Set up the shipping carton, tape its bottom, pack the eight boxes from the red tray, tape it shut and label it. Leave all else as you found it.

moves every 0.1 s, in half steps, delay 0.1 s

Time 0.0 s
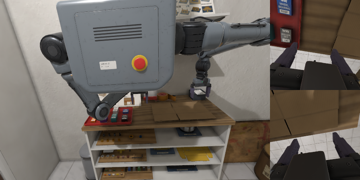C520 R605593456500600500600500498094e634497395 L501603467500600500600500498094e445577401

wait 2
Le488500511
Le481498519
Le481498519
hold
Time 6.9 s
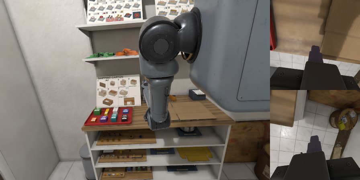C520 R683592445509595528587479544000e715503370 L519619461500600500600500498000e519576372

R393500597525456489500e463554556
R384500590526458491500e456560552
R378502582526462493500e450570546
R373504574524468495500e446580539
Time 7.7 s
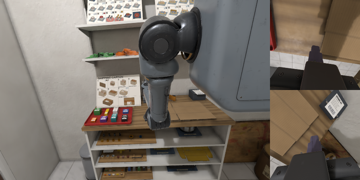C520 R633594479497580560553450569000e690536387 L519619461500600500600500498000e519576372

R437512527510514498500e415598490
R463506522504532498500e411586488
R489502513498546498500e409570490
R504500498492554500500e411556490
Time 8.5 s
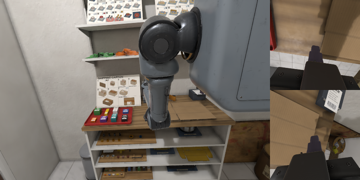C520 R624597481524585547581456538000e657563382 L519619461500600500600500498000e519576372

R547532470479534521500
R544536466481530521500
R538540462479526521500e473520471
R534542458479524519500
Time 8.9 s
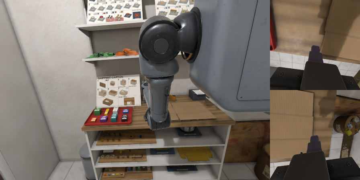C520 R633604474520595525595475519000e647569377 L519619461500600500600500498000e520576372

R530542457481522519500
R524538459483518517500
R518536461485516515500
R514530465488512511500
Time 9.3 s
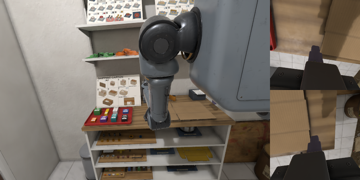C520 R640614464506600507600493505000e640573371 L519619461500600500600500498000e520576372

R511522471490510508500
R507516482492508506500
R504510490
hold
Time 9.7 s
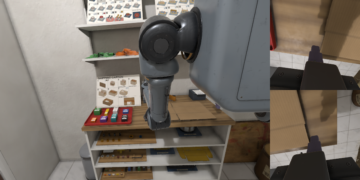C520 R642619459501600500600499498000e638574369 L519619461500600500600500498000e519576372

R500500500500500500500
hold
hold
R499516528 L501518530
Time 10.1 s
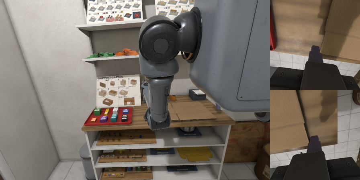C520 R642619458500600500600500498000e638574369 L519619461500600500600500498000e519576372

R499532558 L503534558
R500536574 L504536574
R499536572 L503536572
R501540566 L503540566
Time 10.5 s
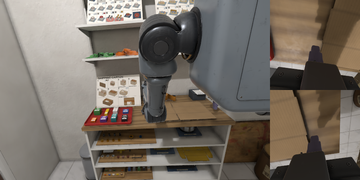C520 R642625469500600500600500498000e640569378 L520625471500600500600500498000e517572382

R501536562e499444570 L501538562
R500524540e496462542 L500524540
R497514512e499486514 L501512512
R500512496e500498500 L502510496
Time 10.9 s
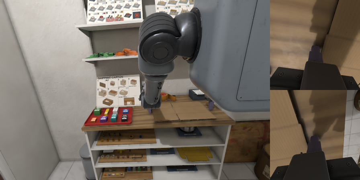C520 R642633481500600500600500498000e641557393 L520633484500600500600500498000e515563395

R502510496e500500498 L502510496
R500506502 L500508502
R500506502 L498508502
R500506500
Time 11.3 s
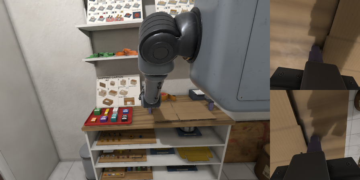C520 R642634481500600500600500498000e641557393 L521634483500600500600500498000e515563395

hold
hold
R490504500 L506506500
R482502501 L512504501
R474500499 L518502501
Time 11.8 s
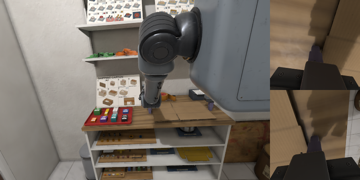C520 R641634481500600500600500498000e641557393 L521634483500600500600500498000e515563395

R476498497 L520500499
R482492499 L516498497
R486488501 L510498500
R482478503 L512498501
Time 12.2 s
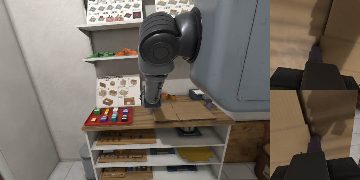C520 R638634481501600500600499497000e639557393 L523634483499600500600501498000e516563395

R482466501502498502500 L512498501
R480452501508498504500 L512498501
R478442503514498503500 L510498500
R472434505528500503500 L508498500
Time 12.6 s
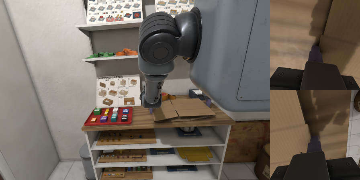C520 R636625481501600503600499498000e639560390 L523634483499600500600501498000e515563395

R464426506544500502500 L508498502500500494500
R454426504550500502500 L508498500501500486500
R444428505552500502500 L508496500501502478500
R432434505552500502500 L508496502500502468500
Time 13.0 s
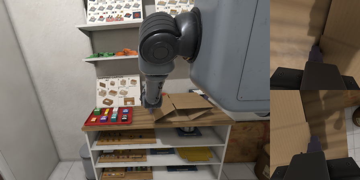C520 R629609482502594535600499497000e639570376 L523634483505600500600495498000e516563395

R424444506552498502500 L510494502502500462500
R414456504548498502500 L510494500504500460500
R404468503538498502500 L508494500508500458500
R396480501522498503500 L506494500512496453500
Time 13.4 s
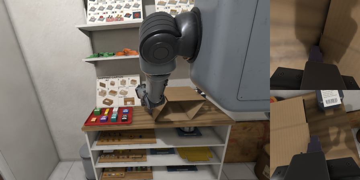C520 R614596483503575566600499497000e648574366 L523633483531595502595469499000e518562396

R392490499 L502494500514494451500
R390508499 L498494500514492451500
R394522499 L494496498514490451500
R402536501 L492496498512490453500
